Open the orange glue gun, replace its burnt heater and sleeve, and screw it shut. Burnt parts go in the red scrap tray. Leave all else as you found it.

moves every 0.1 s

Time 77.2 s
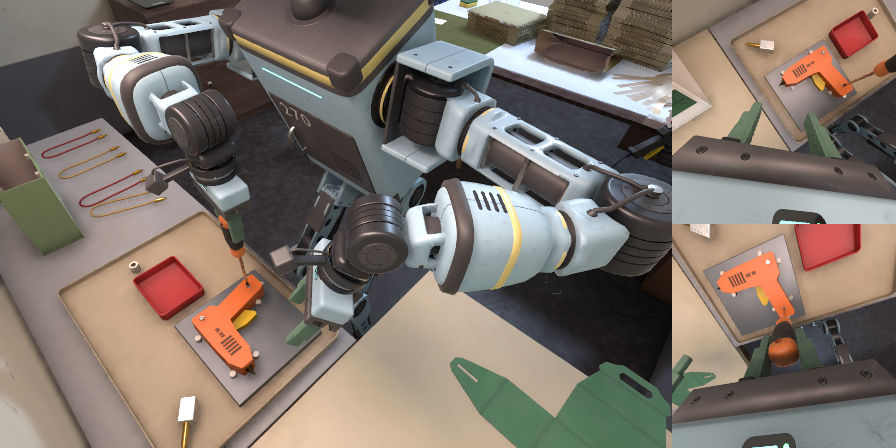C546 R457625368500600500428500569032e403572424 L485630327450587500500500600060e590584332

R501503499499439500500
R502503500499439500500e501502499
R501503500499440500500
R501503500499440500500
R501502500499442500500
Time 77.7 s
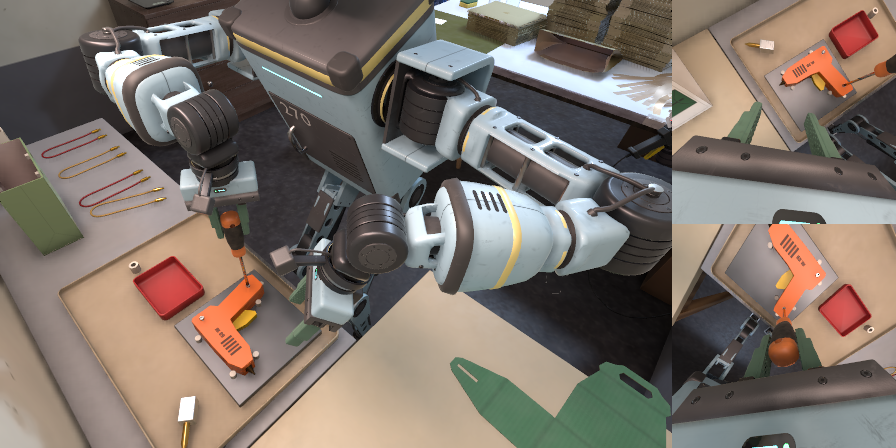C546 R457625368500600500406500466032e404574424 L485630327450587500500500600060e590583332

R501499500499461500500
R501495500500487500500
R500494500500518500500
R499496499500542499500
R499497499500553499500
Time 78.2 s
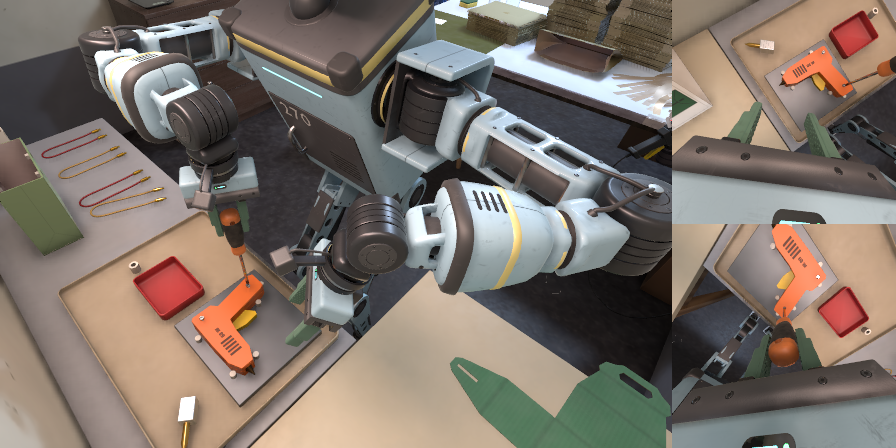C546 R457624368500600500401500484032e404574424 L485630326450587500500500600060e590583332

R499497499500556500500
R499498500501555500500
R499498500501556500500e500491502
R498499500500556500500
R499499500500555500500
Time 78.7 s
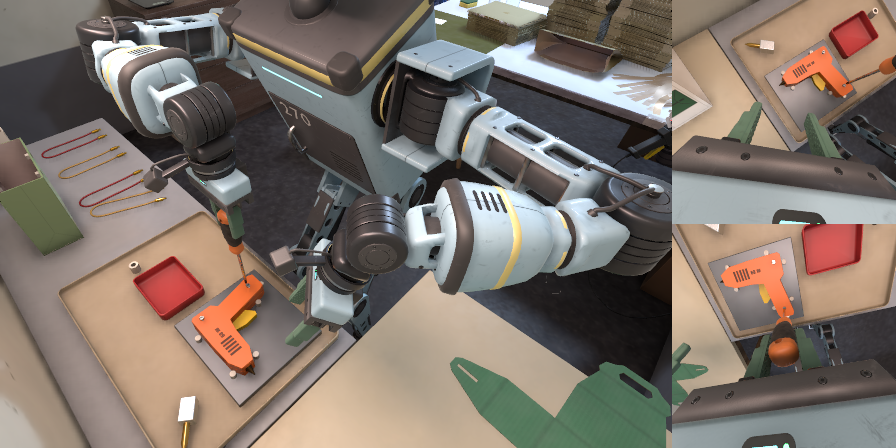C546 R457623368500600500436500577032e404570424 L485630326450587500500500600060e590583332

R499500501500556499500
R499499501500556499500
R499499501501556500500
R500500501501556500500
R500500501500556500500e501489502
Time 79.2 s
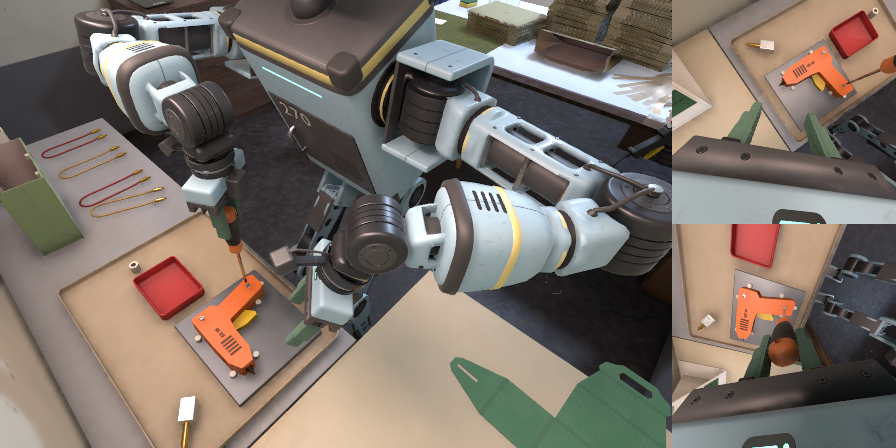C546 R456623368500600500535500594032e404567425 L485630326450587500500500600060e590583332

R500500501500556500500
R500499501500556500500
R500499501500553500500
R500500501500535499500
R500500500
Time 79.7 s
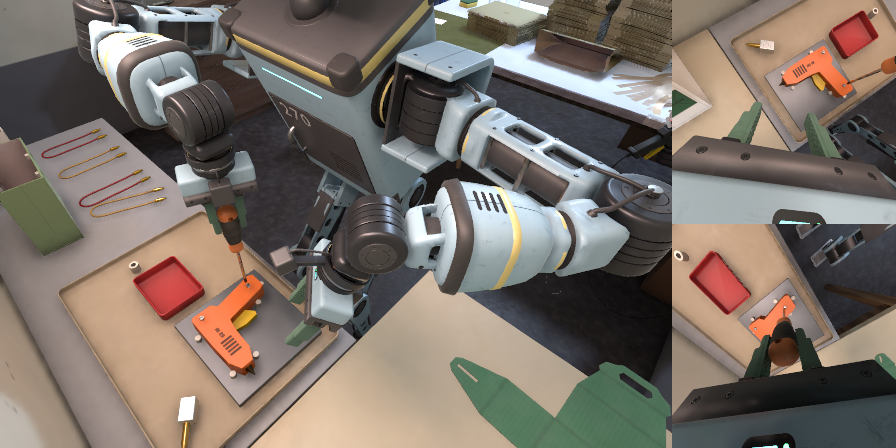C546 R456623369500600500593500537032e404563426 L485630326450587500500500600060e590583332

R500500500500502500500
hold
hold
R502503499
R503506499
R502508499
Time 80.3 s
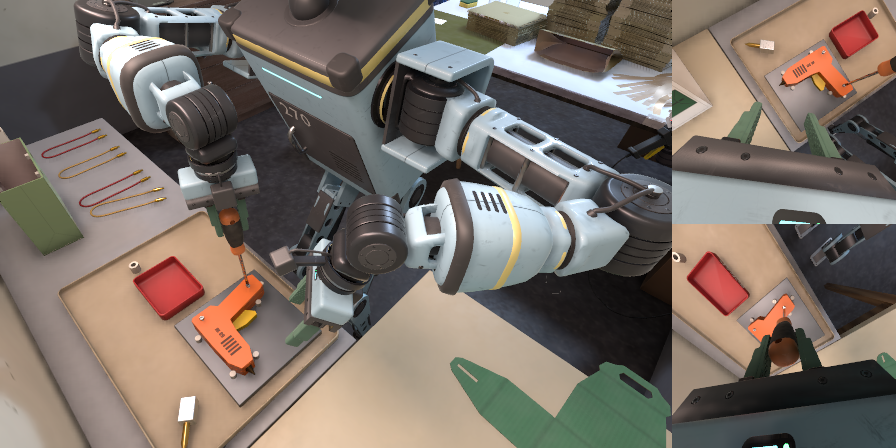C546 R457624369500600500593500537032e405563425 L485630326450587500500500600060e590583332

R501507499500498500500
R500505500500478500500
R500503500500455500500
R500503500500443500500e498509499
R500503500500440500500
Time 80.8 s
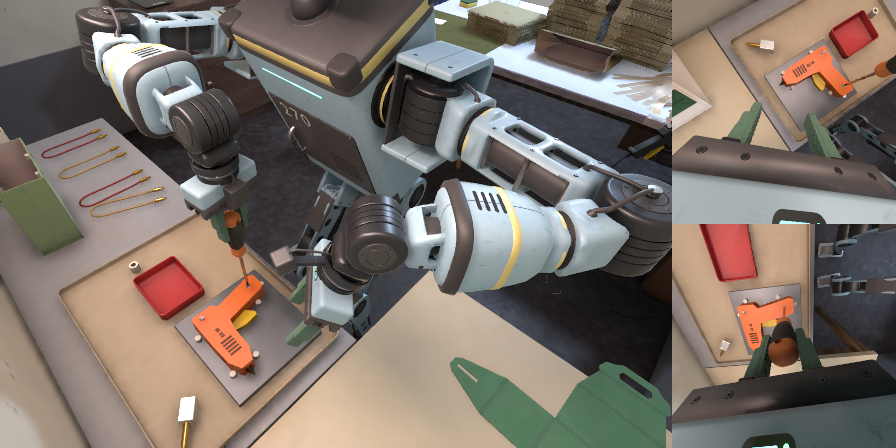C546 R457625368499600500551500586032e404566425 L485630327450587500500500600060e590584332

R500503500500439499500
R500503500500440499500
R500503500500440500500e498508500
R500503500500440500500
R500503500500440500500
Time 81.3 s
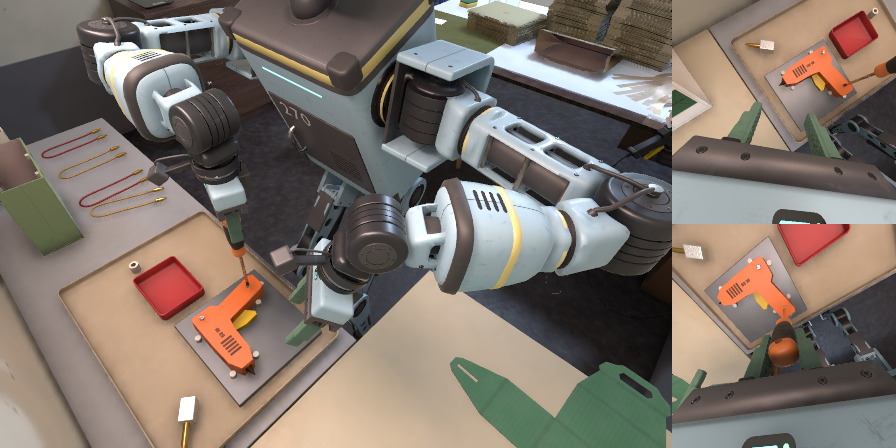C546 R457625368499600500445500583032e404570424 L485630327450587500500500600060e590583332

R500503500500440500500
R500503501500440500500e499505500
R500503501500439500500
R500503500500439500500
R499503500500442500500
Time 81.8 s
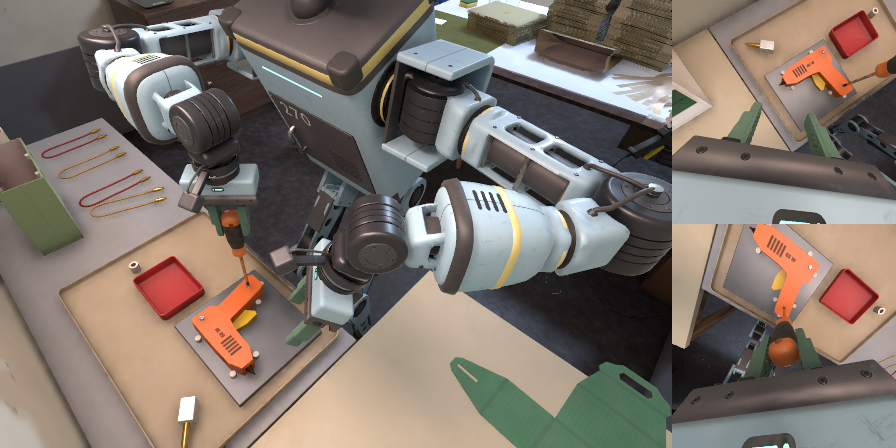C546 R457625368499600500401499488032e404573424 L485630327450587500500500600060e590583332

R499503500500462500500
hold
R500503500500497500500
hold
R500502500
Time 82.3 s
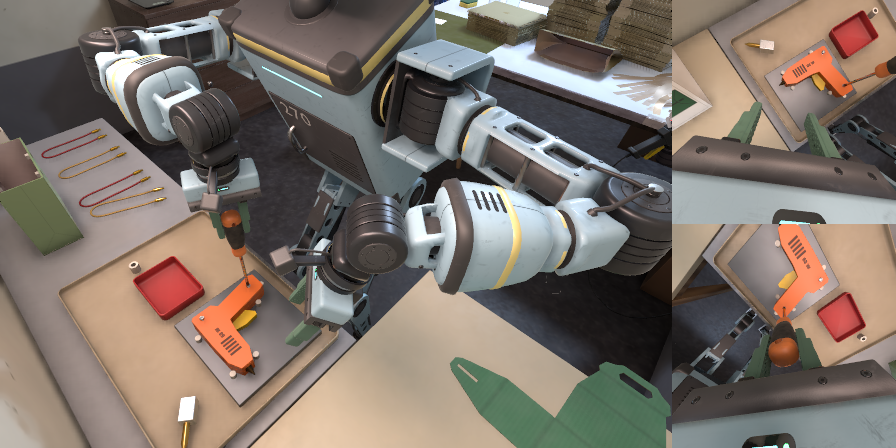C546 R457625368499600500406499465032e403574424 L485630327450587500500500600060e590583332

R498495501
R496487504500502500500
R486484514498507500500
R476489525497513501500 L498501501500500500512
R467493533496517501500 L487508504500508499500
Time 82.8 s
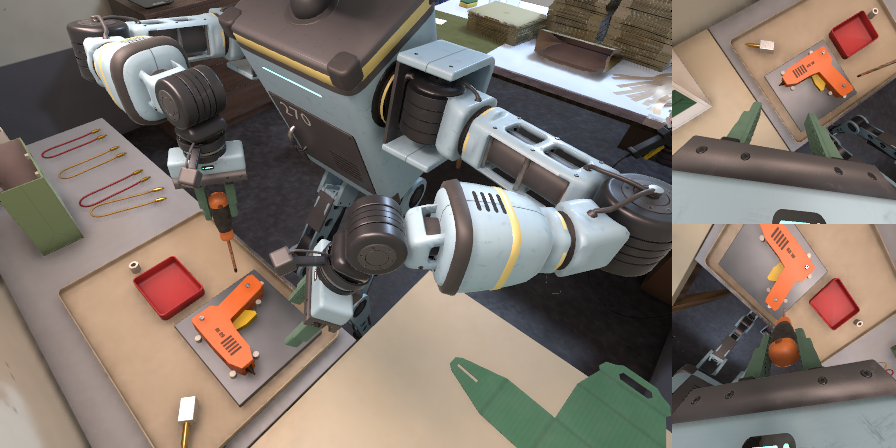C546 R450620376498600496402497478032e397572430 L484630327450587501502500600068e590583332

R464496536496518501500e465494540 L475517508500517498500
R463497536496519501500e468493543 L469522510500521498500e464498480
R463496537496519501500 L468523511500522499500
R463496537496519501500 L468521511500522500500
R463497537495519501500 L469523511500521500500
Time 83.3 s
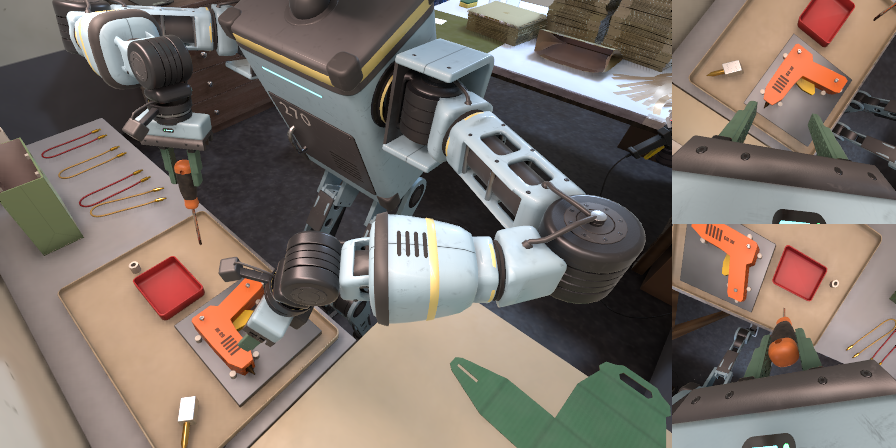C546 R430618396494599488401495514032e380570454 L467642332456588519540500592072e571584322

R463496537495519501500 L469521510500521500500
R463496537495519501500 L470521510501521501500
R463496537495519500500e487502559 L472521509501520501500
R463496537494518499500e492503563 L476522508501517501500
R463496537494518499500e496506565 L484521505501511501500
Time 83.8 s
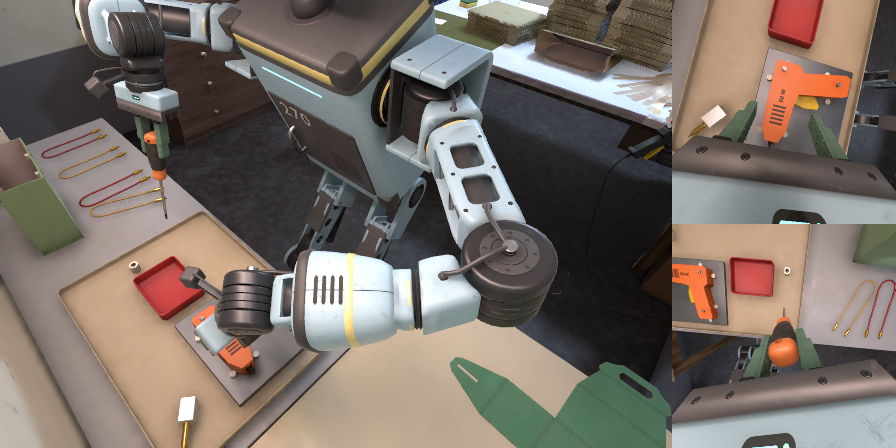C546 R409616416488597480412499548032e371571485 L452654337464587535569500572072e549590318

R464497537494518499500e502507564 L493519502500505501500
R464497536493518499500 L499512501
R463495536493519499500
R462496537494519499500
R464497536494518499500
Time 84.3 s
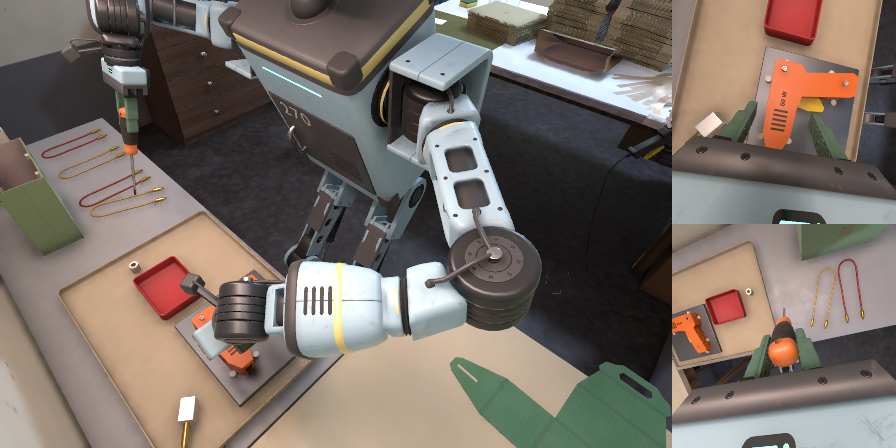C546 R389614436482595473434509575032e376577520 L451658337465586535571500570072e546592318

R477498523496511500500
hold
hold
R500500499500500500500 L500501499
hold
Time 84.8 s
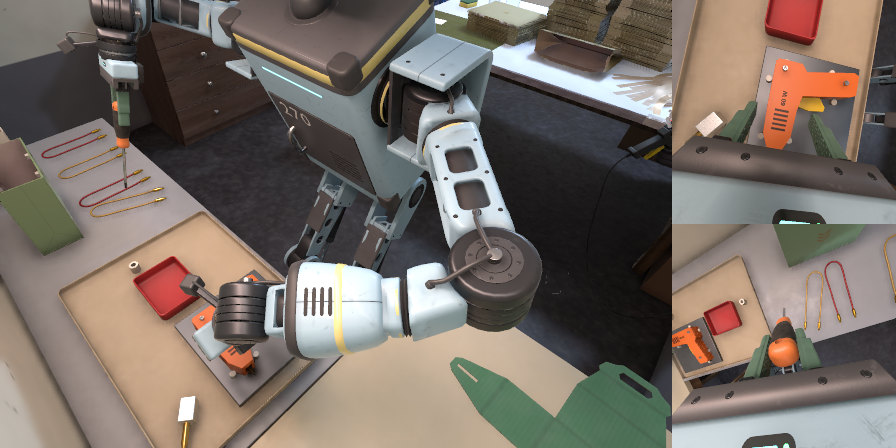C546 R385614440480594472439511579032e380579529 L452658337464587535571500571072e546592318

L500501500
L500509499
L500518498
L500520499
L500516499500499500500
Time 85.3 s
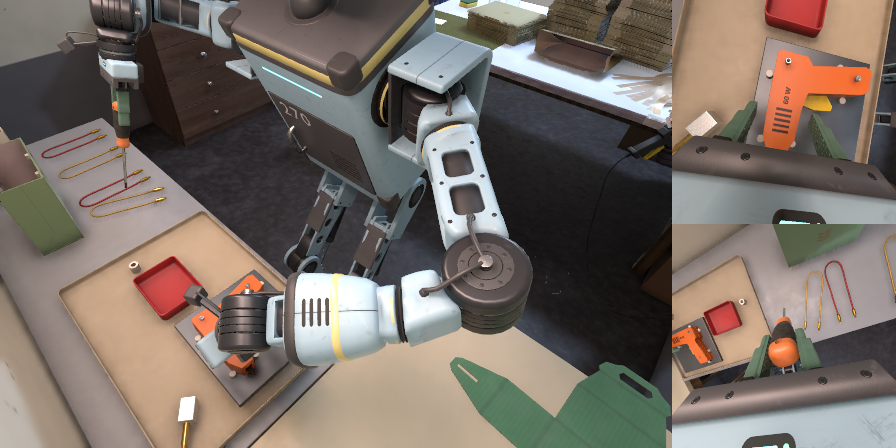C546 R385614440480594472439511579032e380579529 L451665337464587535571500571072e545595318

L500512499
L500508500
L500505500
L500504500
hold
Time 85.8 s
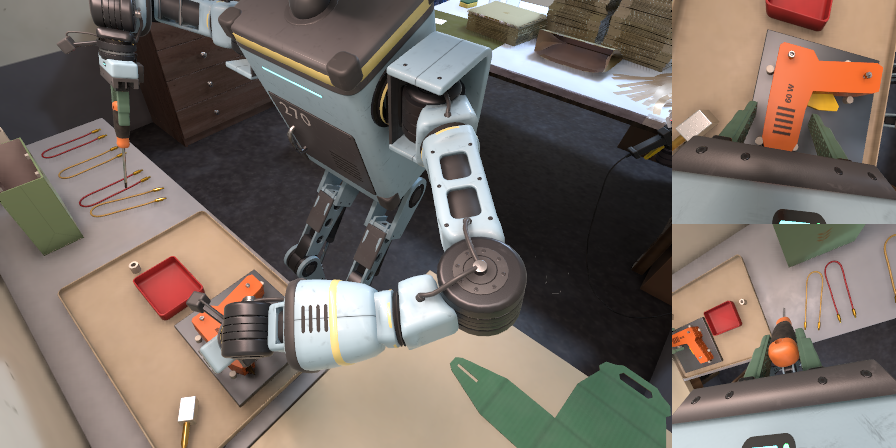C546 R385614440480594472439511579032e380579529 L451668336464587535570500571072e545597319

hold
L500500500500500500460
L500500500500500500460
L500500500500500500460
L500500500500500500460
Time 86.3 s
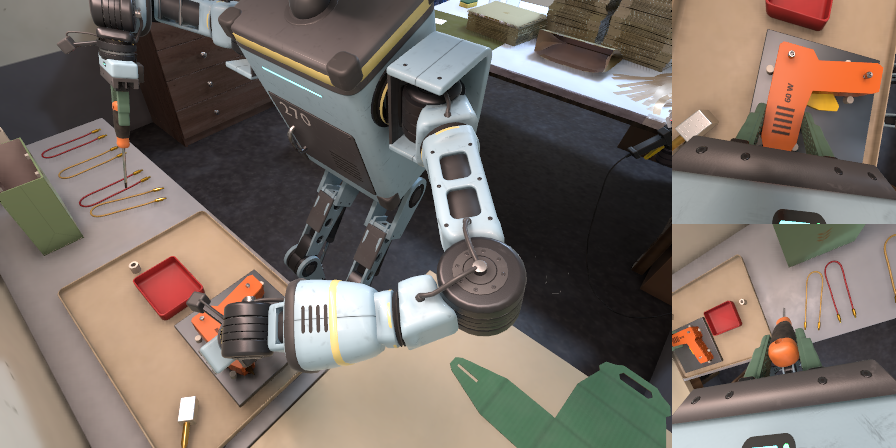C546 R385614440480594472439511579032e380579529 L451669336464587535570500571048e545597319

L500500500500500500490
L500500500500500500490
L500500500500500500490
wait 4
L500496500
L500493500e500493499
L500488500
L500485500
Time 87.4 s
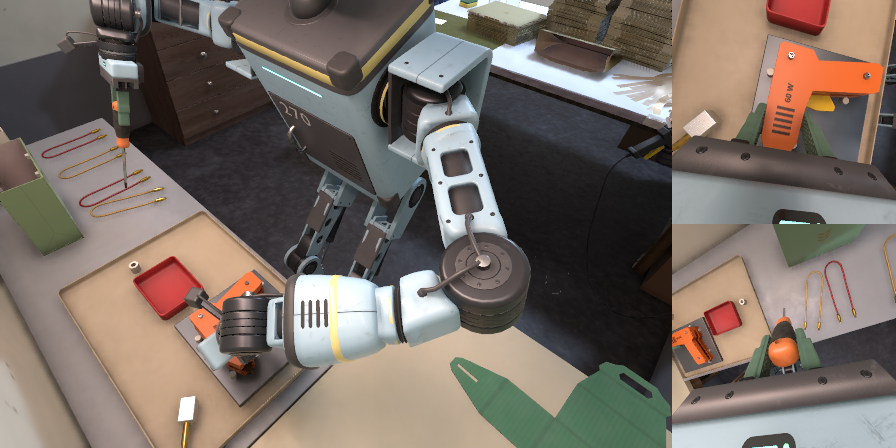C546 R385614440480594472439511579032e380579529 L451665336464587535570500571048e545595318

L501489500
hold
hold
hold
L501489499
L505479497
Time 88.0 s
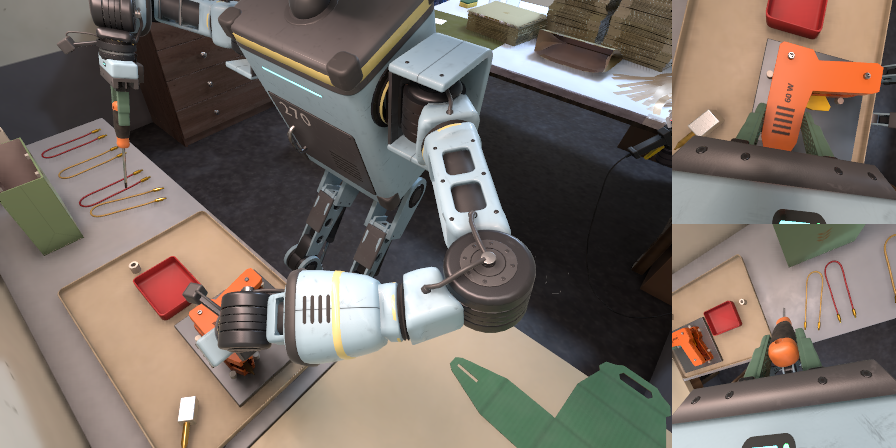C546 R385614440480594472439511579032e380579529 L452661336464587535570500571048e546593318

L517484489
L529498481
L538507475
L540510473
L542512472
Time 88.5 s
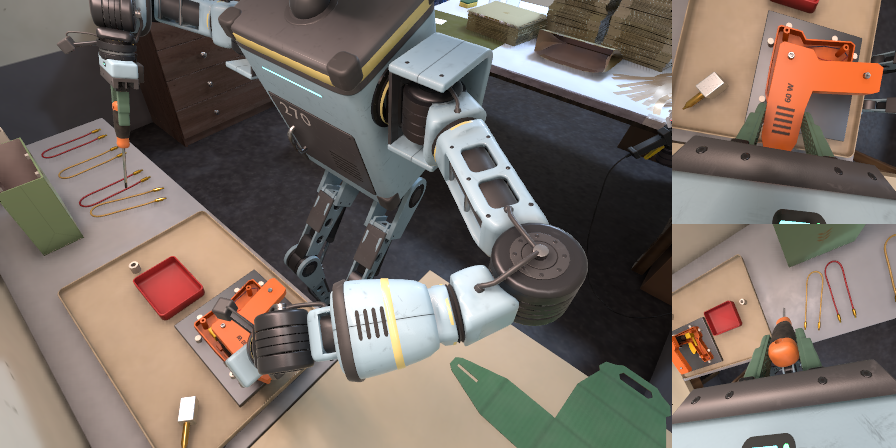C546 R385614440480594472439511579032e380579529 L467660326464586535570500571048e561592320

L542512473e528498507
L543512472
L542511472
L542511472
L542512472
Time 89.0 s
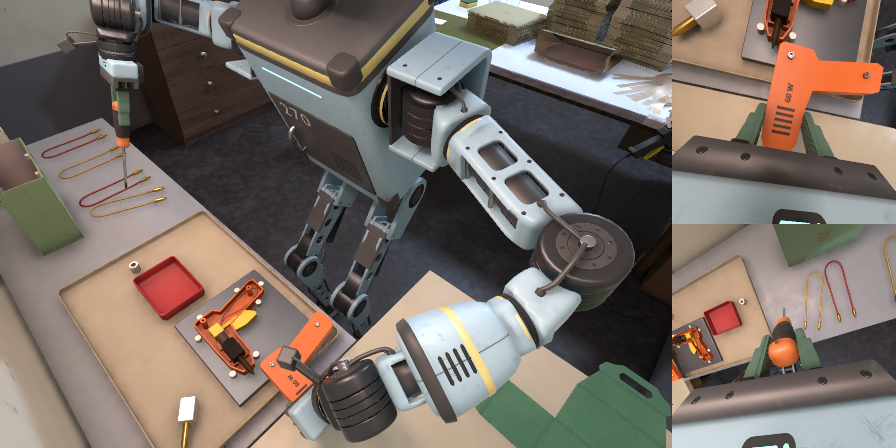C546 R385614440480594472439511579032e380579529 L490666311464586535570501571048e575592324

L540512474501499500500
L535513477
L523516485
L510518493
L502515498
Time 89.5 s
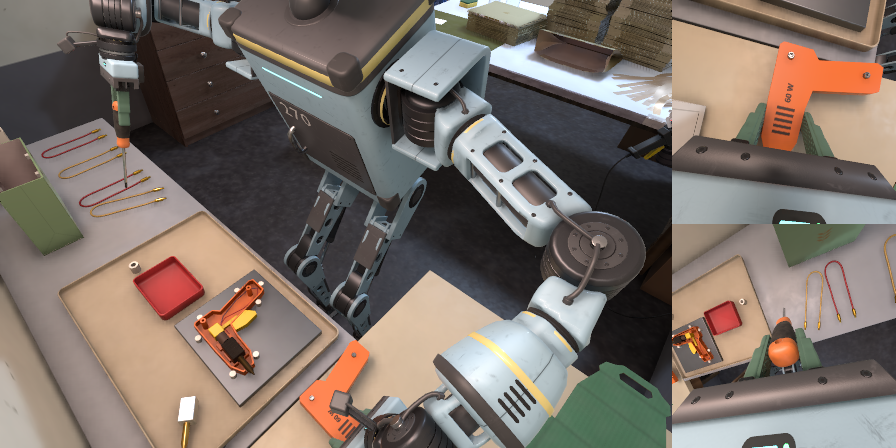C546 R385614440480594472439511579032e380579529 L505674301463586535569501572048e579594327

L500509500
hold
L500501500
hold
hold
L500500500500500500512
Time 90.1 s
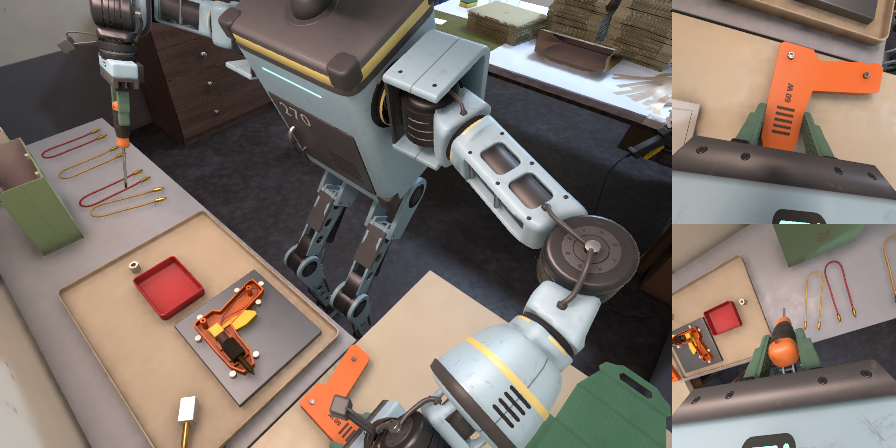C546 R385614440480594472439511579032e380579529 L505677300463586535569501572048e579595326

hold
hold
hold
L500498500
L500487501
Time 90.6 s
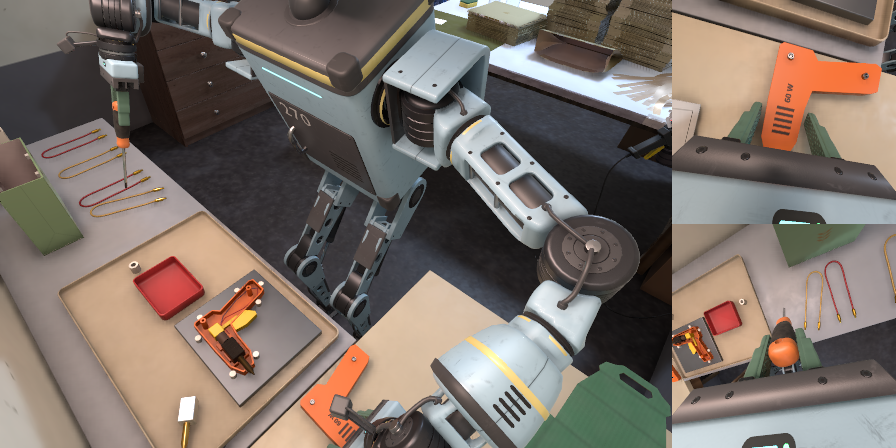C546 R385614440480594472439511579032e380579529 L505676300463586535569500572060e579595326

L498476502500500500482
L490475507
L480480513e496493497
L469487520
L460492525
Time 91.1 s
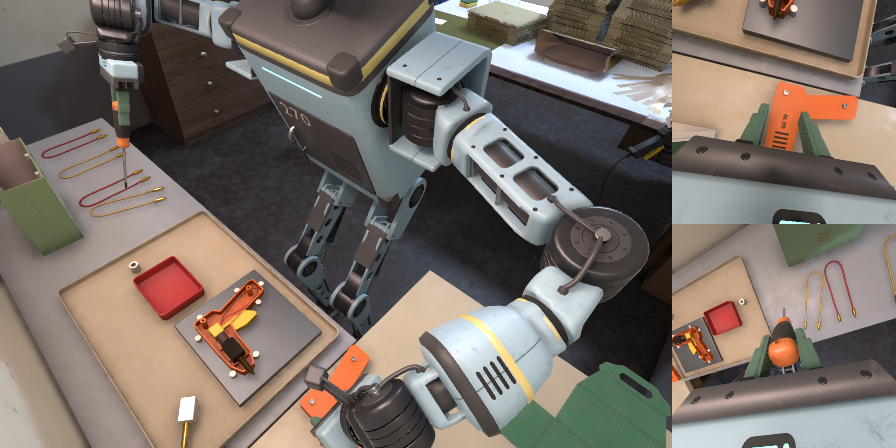C546 R385614440480594472439511579032e380579529 L495665307463586535570500572042e579591326

L457495528
L456494528499501500500
L456494529
L457494528e471500491
L457494528e467498491
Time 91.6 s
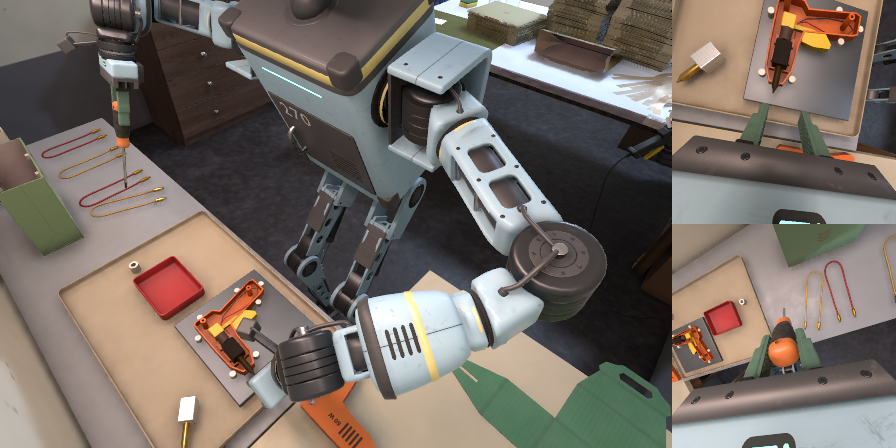C546 R385614440480594472439511579032e380579529 L471662323464587535570500571042e565593321

L456494528e465499492
L457495529e464501494
L460494527e464500496
L475496516
L492499505
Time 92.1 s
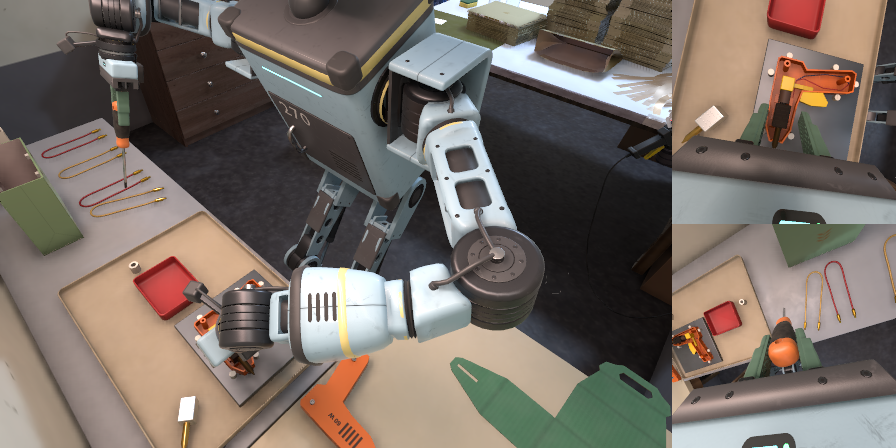C546 R385614440480594472439511579032e380578529 L453660335465587535570500571042e548592318

hold
hold
hold
hold
L500511500
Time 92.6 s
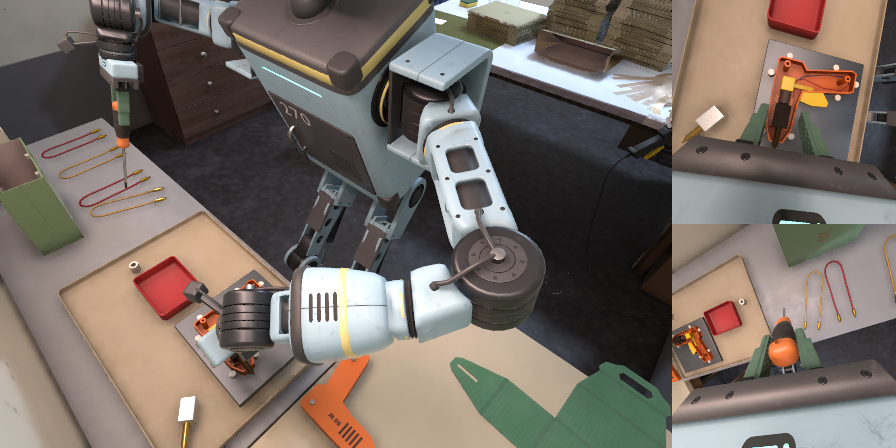C546 R385614440480594472439511579032e380579529 L453660335464587535570500571042e548592318

L501521500
L501521500
L500514500
L500508501
L500504500
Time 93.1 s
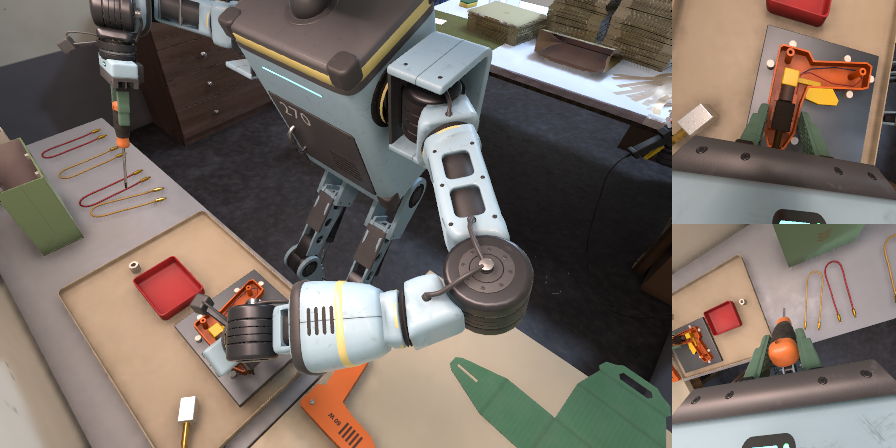C546 R385614440480594472439511579032e380579529 L453668335464587535570500571042e546596319

L500502499
hold
hold
L500500500500500500460
L500500500500500500460
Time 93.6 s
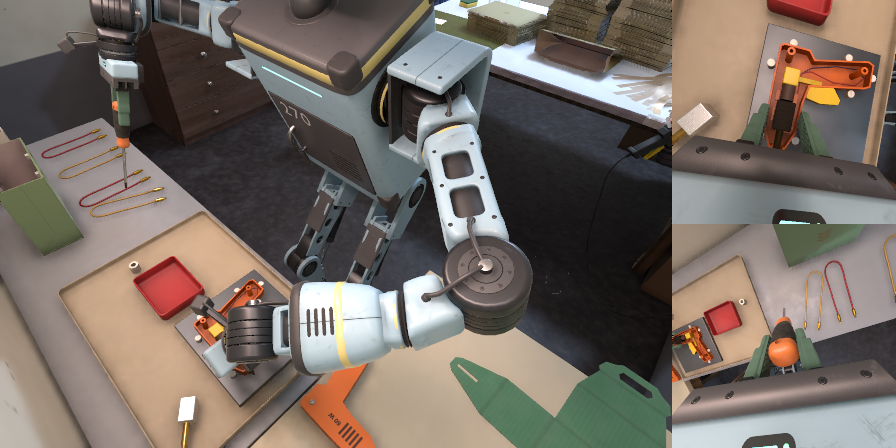C546 R385614440480594472439511579032e380579529 L453669335464587535570500571034e546596319

L500500500500500500460
hold
hold
hold
L500488500
L499478502
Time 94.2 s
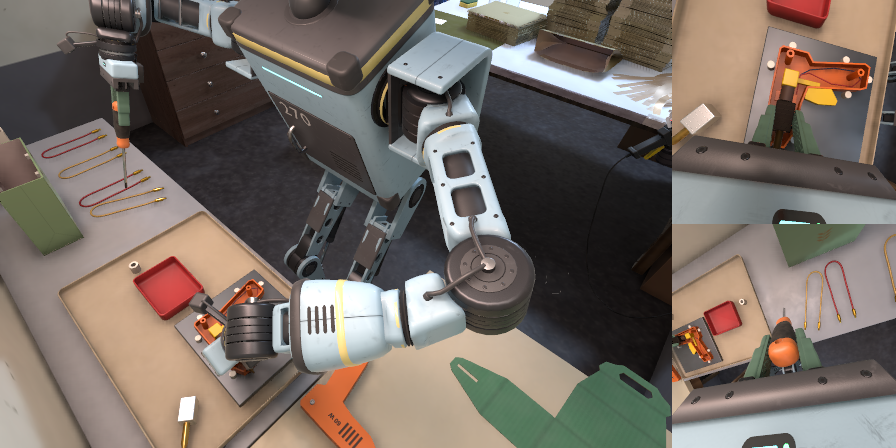C546 R385614440480594472439511579032e380579529 L453665335464587535570500571025e547596319

L493476507
L486482514
L476489523e476493499
L469496532e467496500
L465500537e462499502
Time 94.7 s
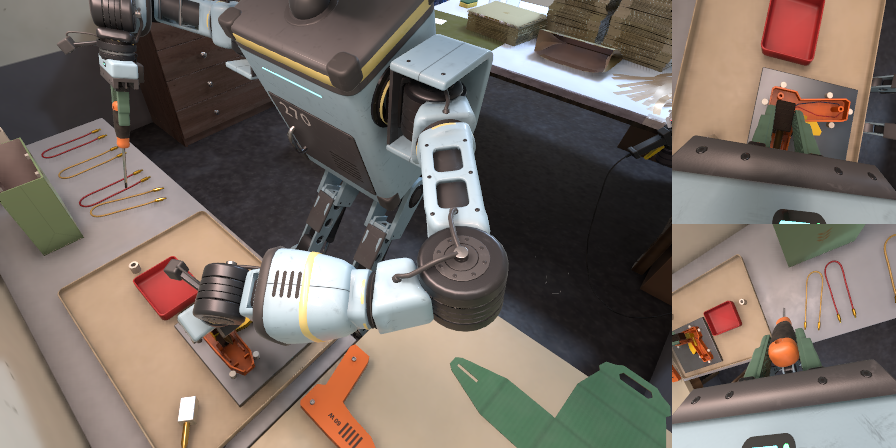C546 R385614440480594472439511579032e380579529 L442659347465587535570500571025e538592318

L463501538e459502505
L463500537500500501500e458502508
L463500538e457501511
L463501538e456501514
L462501538e456502517
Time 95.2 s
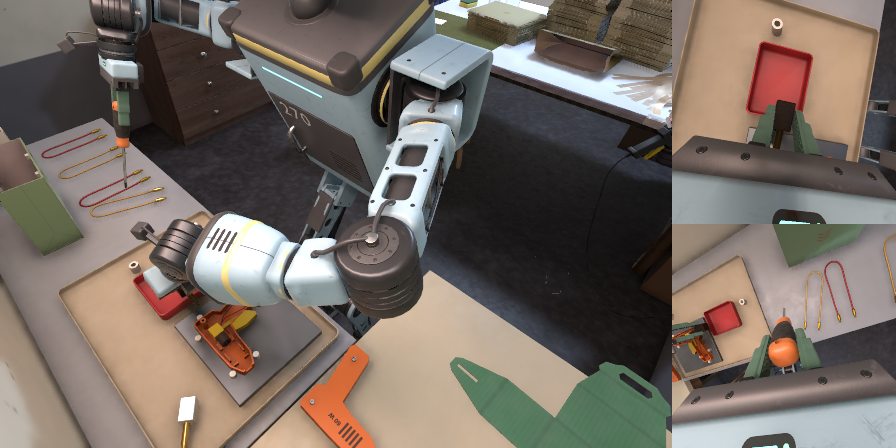C546 R385614440480594472439511579032e380579529 L421659367464587535570500571025e515593323

L463501538e456503520
L465502536e460503521
L474507527
L484513517
L493510507
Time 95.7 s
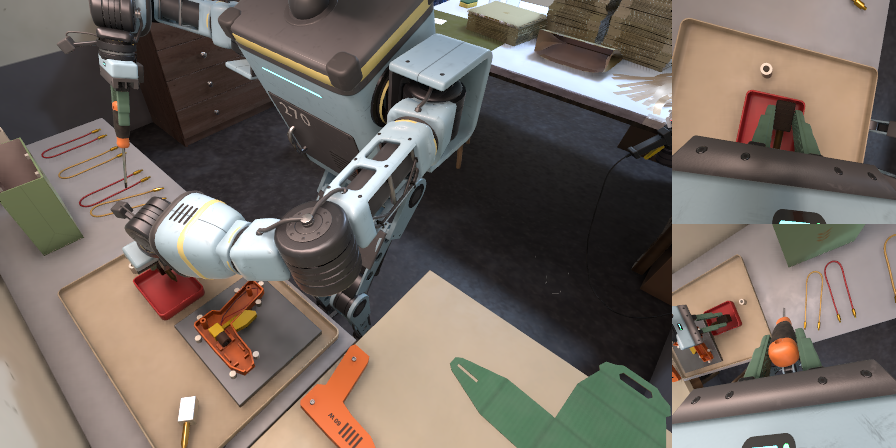C546 R385614440480594472439511579032e380579529 L407663382464587535571500571025e496596333

hold
hold
L501499500500501500500
hold
hold
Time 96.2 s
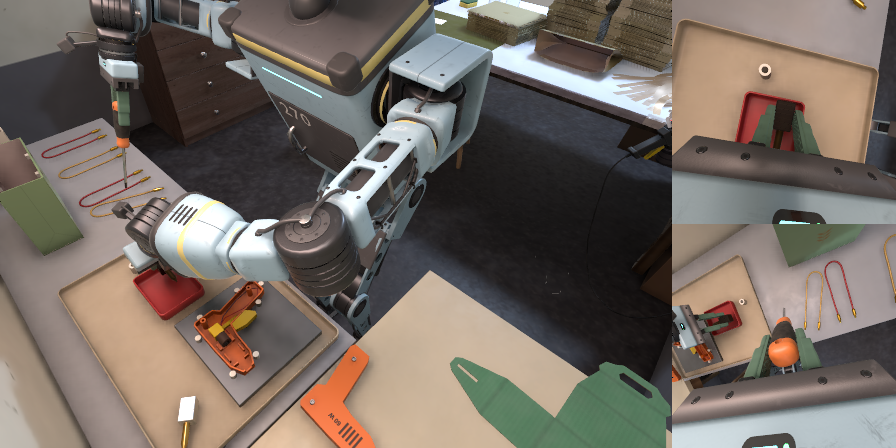C546 R385614440480594472439511579032e380579529 L407664382464587535571500570025e496596333

L500508500
L500515500
L500517501
L500513501
L500508500
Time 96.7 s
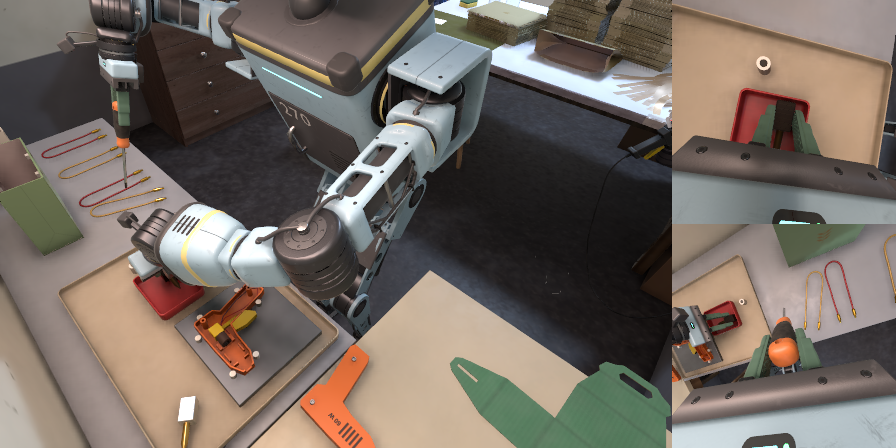C546 R385614440480594472439511579032e380579529 L407670382464587535571500570025e495600334

L500504500
L500502500
hold
hold
hold
L500500500500500500510
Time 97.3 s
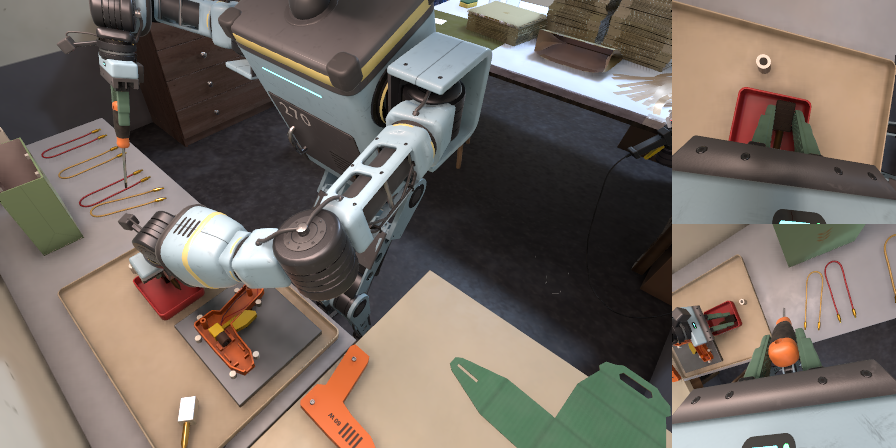C546 R385614440480594472439511579032e380579529 L407671382464587535571500570025e495601335

L500500500500500500506
hold
hold
L501493499
L502482498
